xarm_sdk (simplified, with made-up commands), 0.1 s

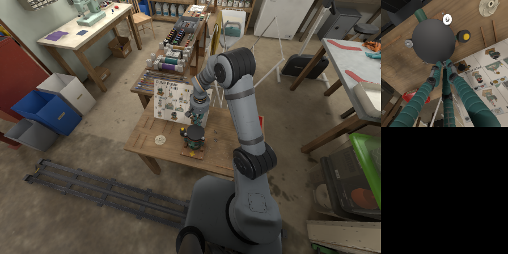R 491 263 213, 0 0 -100, -26 97 0, 15. Base. Head 15 57. Camera 7 186 915, 52 14 -84, 25 -97 0
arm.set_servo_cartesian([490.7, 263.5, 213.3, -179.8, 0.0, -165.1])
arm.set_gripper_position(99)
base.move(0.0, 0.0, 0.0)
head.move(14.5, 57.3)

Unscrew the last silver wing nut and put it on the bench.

arm.set_servo_cartesian([492.6, 264.0, 214.3, -179.9, -0.5, -136.1])
arm.set_gripper_position(0)
base.move(0.0, 0.2, 0.0)
